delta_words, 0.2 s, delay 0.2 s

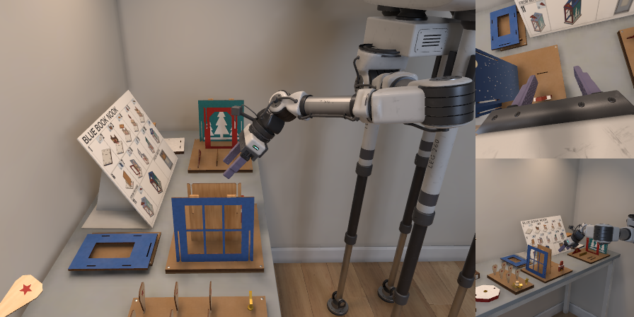R -25 458 870, -65 76 -3, -4 0 100, 72. Base. Camera 588, 0 45 89, 100 0 0

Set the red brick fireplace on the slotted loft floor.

R right 55 down 46 near 49 cw 1 tipleft 1 B500500500
